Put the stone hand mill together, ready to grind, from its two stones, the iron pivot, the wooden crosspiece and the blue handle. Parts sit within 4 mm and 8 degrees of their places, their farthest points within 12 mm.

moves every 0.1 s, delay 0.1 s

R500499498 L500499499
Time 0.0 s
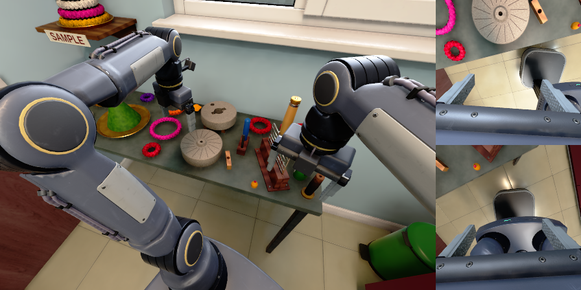C548 R542590308500600500579500438110e556532230 L468598368500600500579500438110e448536292

B505501500
B518504500
L501500500 B533508500
B541511500
R502501503 B541511500
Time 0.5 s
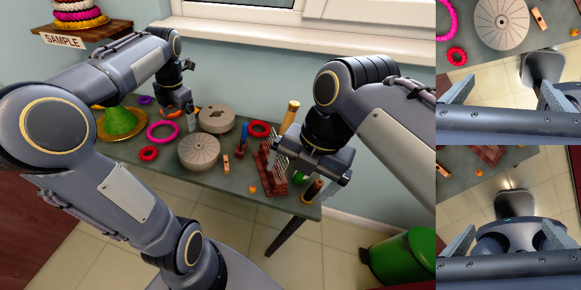C548 R542589308500600500579500439110e556532229 L468598368500600500579500438110e448536291

B531508500
R499499496 B515503500
hold
hold
hold
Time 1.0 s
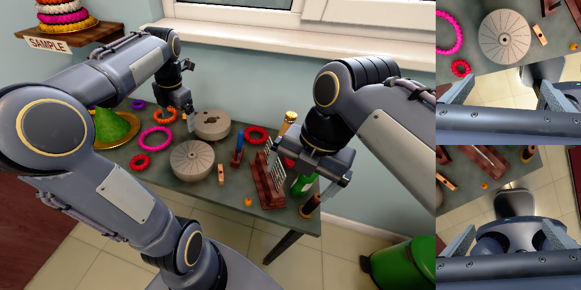C548 R542589307500600500579500439110e557532230 L468598367500600500579500438110e448536292

hold
hold
hold
hold
L506502499500500500460
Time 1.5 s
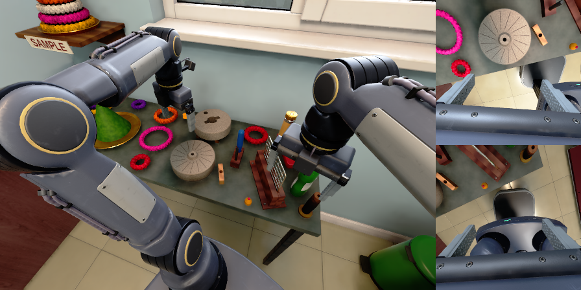C548 R542590308500600500579500438110e556532231 L468598368500600500579500438110e448536292

L513507502500500500460
L526514505500500500460
L536520507
L543525508501500500460
L546527509501500500460
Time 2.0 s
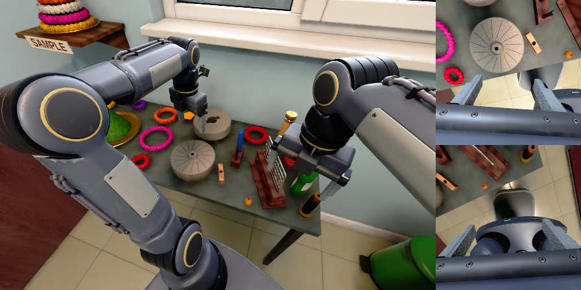C548 R542590308500600500579500438110e556532231 L480606371500600500579500439077e450536298

L547526509500500500464
L548527509
L546526509
L544526508
L541526508501500499500
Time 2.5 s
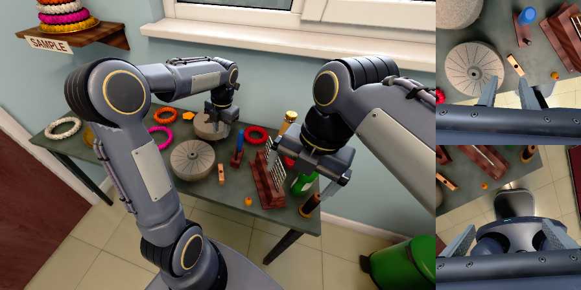C548 R542590308500600500579500438110e556532230 L505621376499600499579500439034e459539315

L537526507
L528524504
L519521502
L508517501
L502514500
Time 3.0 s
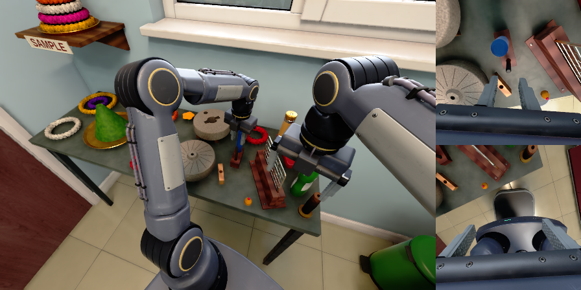C548 R542590307500600500579500438110e556532230 L520634379500600500579500439034e469544327

L499508499
hold
hold
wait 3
L500498497
hold
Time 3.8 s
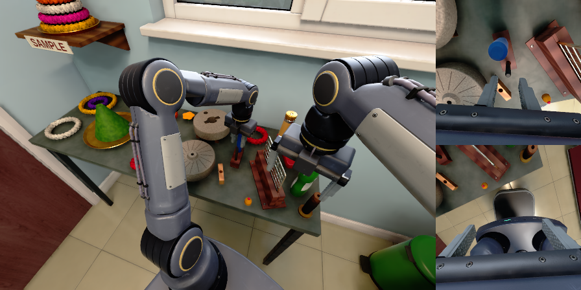C548 R542590307500600500579500438110e556532230 L520637380500600500579500439034e470545329

hold
hold
L501504500
L501509501
L501517501
L500523500
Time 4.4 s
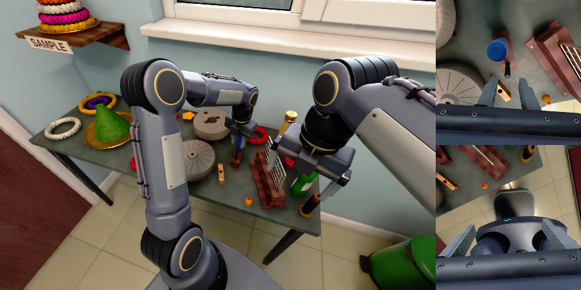C548 R542590307500600500579500438110e556532230 L520640380500600500579500439034e471546330

L500524499
L500523499
L500518499
L500511499
L500505499
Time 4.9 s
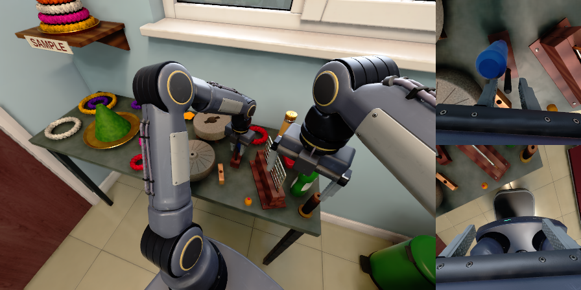C548 R542590307500600500579500438110e556532230 L520651380500600500579500439034e474548334

hold
hold
hold
L500498498500500500466
hold
L500499499
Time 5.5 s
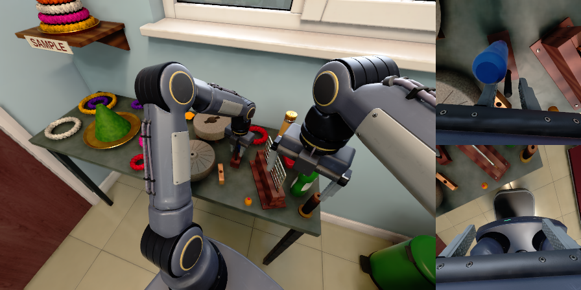C548 R542590307500600500579500438110e556532230 L520652380500600500579500439034e474549335

hold
hold
hold
L500496499
L500490499
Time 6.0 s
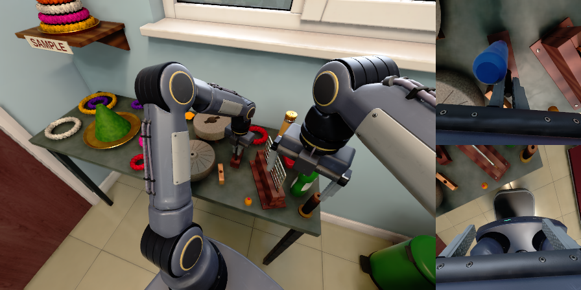C548 R542590307500600500579500438110e556532230 L520652380500600500579500439011e474549335

L501481499
L501474498
L496472498
L489476499
L477480500
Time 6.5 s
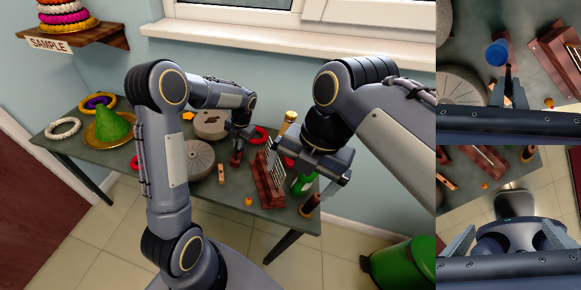C548 R542590307500600500579500438110e556532230 L518640380500600500579500439011e470545329

L463481500
L453482499
L449483499
L448485499
L450487499
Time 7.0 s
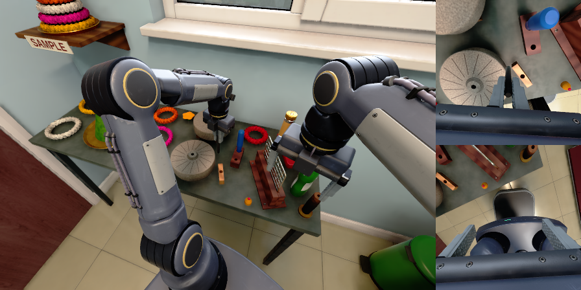C548 R542590307500600500579500438110e556532230 L497632380500600500579500439011e461541321

L455489499
L458491499
L465495499
L474501499
L485507499
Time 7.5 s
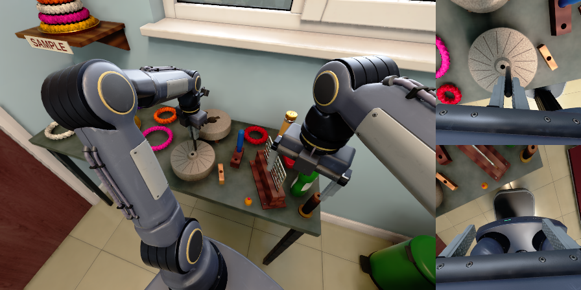C548 R542590308500600500579500438110e556532231 L475628381500600500579500439011e455539312

L493510499
L499509499
hold
hold
hold
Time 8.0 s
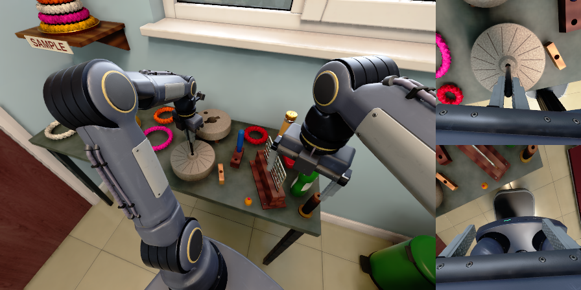C548 R542590308500600500579500438110e556532230 L473633381500600500579500439011e454539313

hold
L500503499
L500507499
L499510498
L500510498
L500512498
L500515498
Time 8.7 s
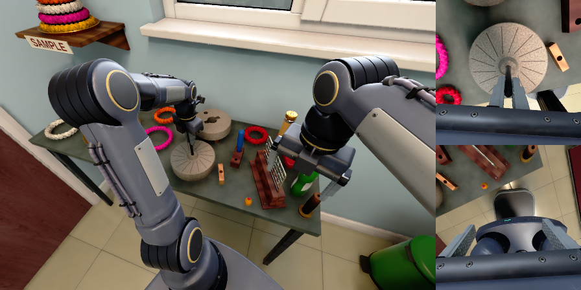C548 R542590308500600500579500438110e556532230 L472637381500600500579500439011e455540315

L500520499
L500525499
L500526499
L500526498
L500525498
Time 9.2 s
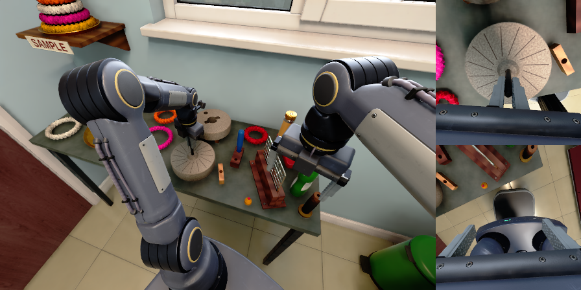C548 R542590308500600500579500438110e556532231 L472643381500600500579500439011e455541319

L499521498
L499516498
hold
hold
hold
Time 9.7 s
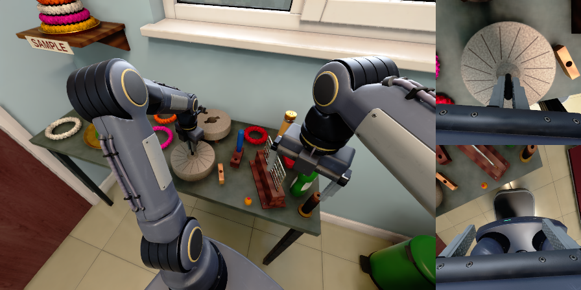C548 R542590308500600500579500438110e556532231 L472647382500600501579500438011e456542321

L499508498
L499504498
L499500498
L499497498
hold
L499496497
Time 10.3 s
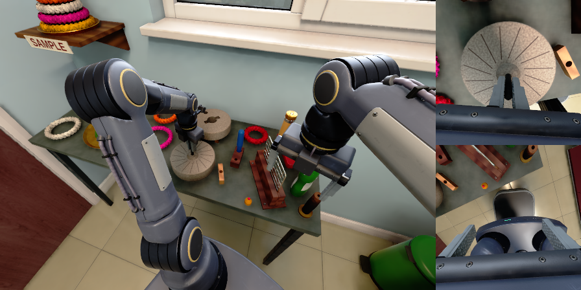C548 R542590308500600500579500438110e556532230 L473647381500600500579500439011e456542320

hold
hold
L500496498
L500497498500500501515
hold
hold
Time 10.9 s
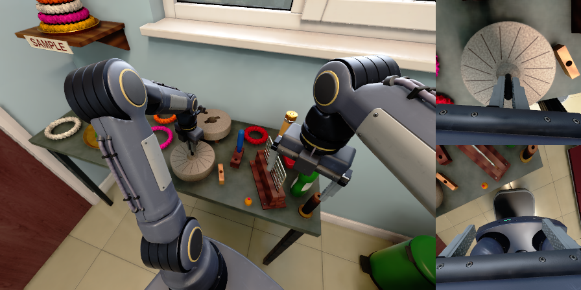C548 R542590307500600500579500438110e556532230 L472647381500600501579500439011e456542319

L500497499
hold
hold
hold
hold
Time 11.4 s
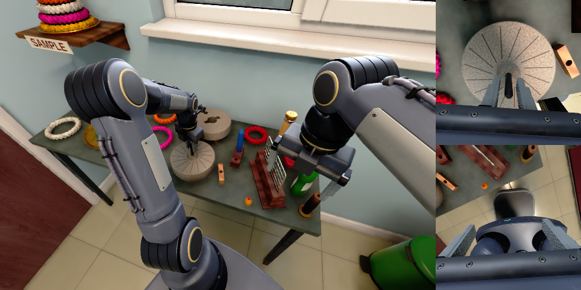C548 R542590308500600500579500438110e556532230 L472647381500600500579500439026e456542319

L500498498
L500493498
L501484499
L501472499
L500464499
L500461498
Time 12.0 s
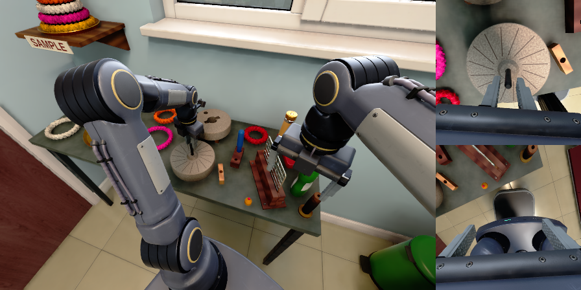C548 R542590307500600500579500438110e556532230 L472638381500600500579500439026e455540316

L500463498
L500472499
L500483499
hold
hold
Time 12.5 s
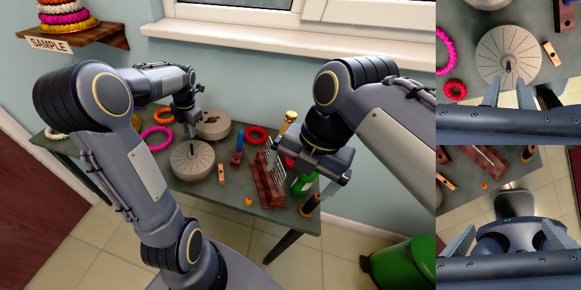C548 R542590308500600500579500438110e556532231 L472624381500600500579500439026e454538310

hold
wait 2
B500503501
B501511505
B502522510
B503532515
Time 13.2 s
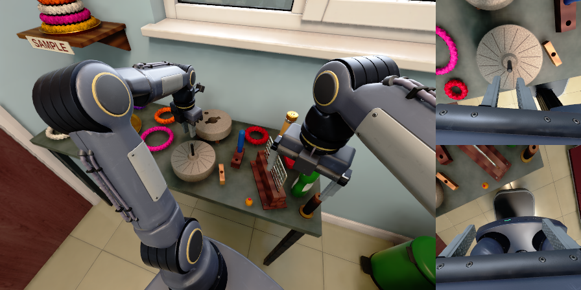C548 R542590308500600500579500438110e556532231 L472624381499600500579501439026e453538310

B503541518
B504550522
B504556525
B504561528
B504566530
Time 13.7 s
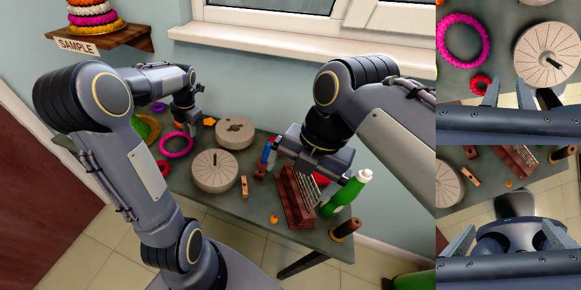C548 R542590308500600500579500439110e554532233 L472624381500600500579501439026e450538311

B504569531
B504569531
B505566530
B505564529
B504560527
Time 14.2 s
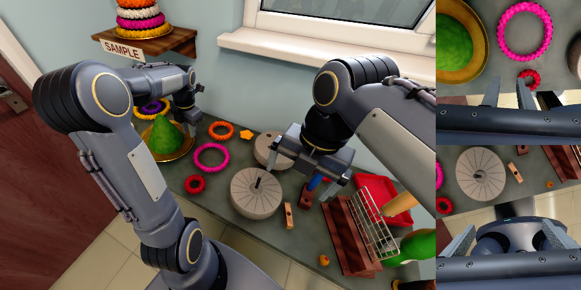C548 R542590307500600500579500439110e557532230 L472624381500600500579500439026e454538309

B503556525
B503548522
L501498497500500500500 B503541519
B503530514
L502498498 B502520509
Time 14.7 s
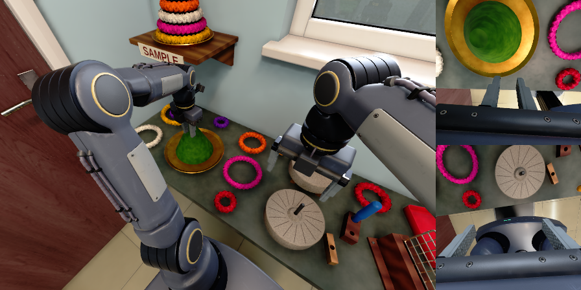C548 R543590307500600500579499439110e557532230 L473624380500600500579500439026e454538309

B501510504
hold
hold
hold
hold
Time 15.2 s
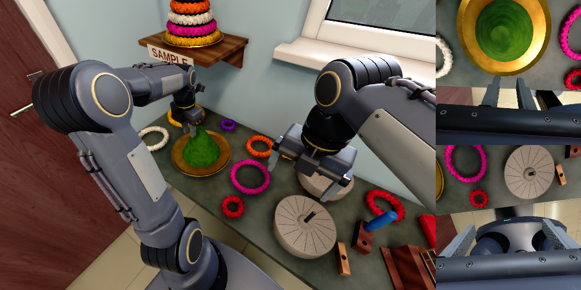C548 R543590307500600500579500438110e557532230 L473624381500600500579500438026e454538310

hold
hold
hold
R505502500500500500475 L506500498500500500540
R511506504 L514501497500500500540
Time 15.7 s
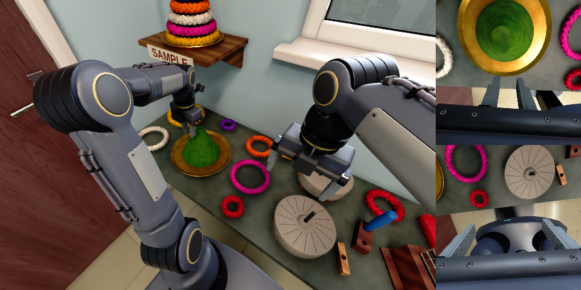C548 R542590308500600500579500438110e556532231 L472624381500600500579500439026e454538310

R521513509 L528502495500500500540
R531519513501500501500 L539504494500500499540
R538523516 L548505494500500499540
R541525518501500501500 L552506493500500499540
R541525518 L552506493
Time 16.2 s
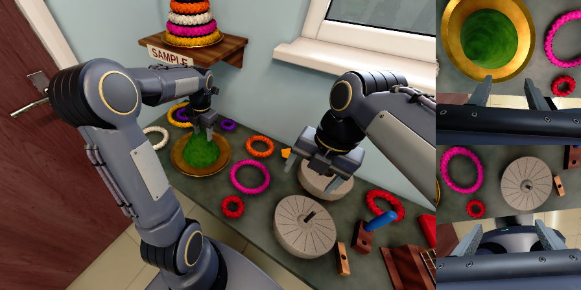C548 R555598314499600500579501439085e559533236 L489626379501600500579499439060e456539314

R542526518501500501500 L553506492499500499500
R542525518 L554505493
R542525519502500500500 L554506493
R542526519502500500500 L554506493500500499500
R541525519 L553506492
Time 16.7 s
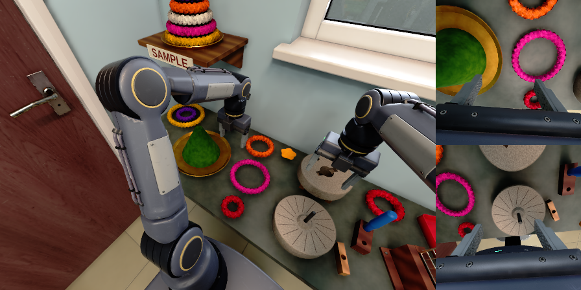C548 R577612324498600501579503439085e563536248 L517630376501600499579498439086e466542323

R540525518501500501500 L552506492499500499500
R540525518 L552506493
R540525518501500501500 L552506493500500499500
R538524517 L550506493500500498500
R537524516501500500500e517524527 L550506493
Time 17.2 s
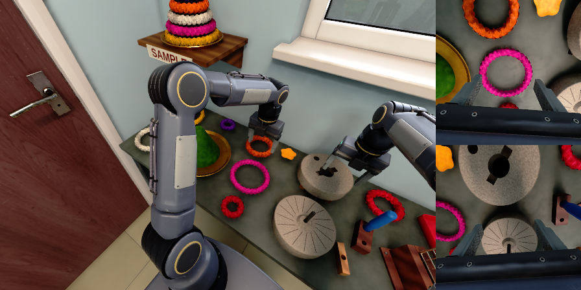C548 R598625335496600502579505439085e572545263 L544634373502600497579497439086e483547332

R534524516502500500500 L548506494
R533523515 L547506494
R531523514501500501500 L546506494500500499500
R525522511 L546507494
R517519508 L543508494500500499500
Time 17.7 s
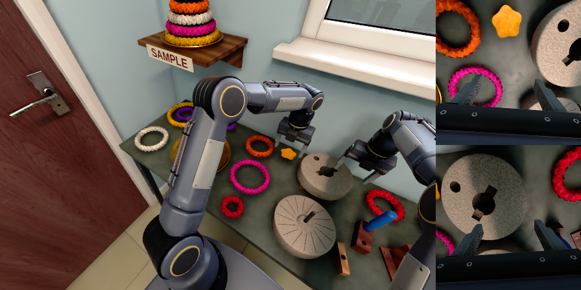C548 R617639344495600504579507439085e583559276 L571637370504600497579495439086e502556336

R508514504 L541508494
R502511501 L540509494500500499500
R500506499 L531509496
L521510497500500499500
L510510498
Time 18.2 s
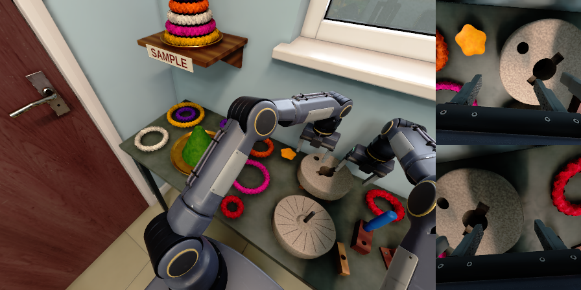C548 R622646346494600504579507439085e586565279 L592642367504600496579494439086e520569335

L503510499
L499505500
hold
hold
hold
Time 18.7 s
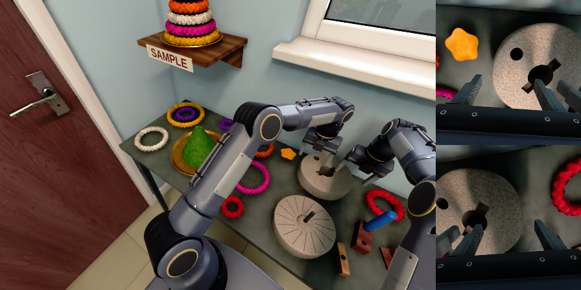C548 R622646346494600504579507439085e586565279 L595646367505600496579494439086e522572336

hold
R498499498 L499500499
L498500500
hold
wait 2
R497503501 L502504497499501499500
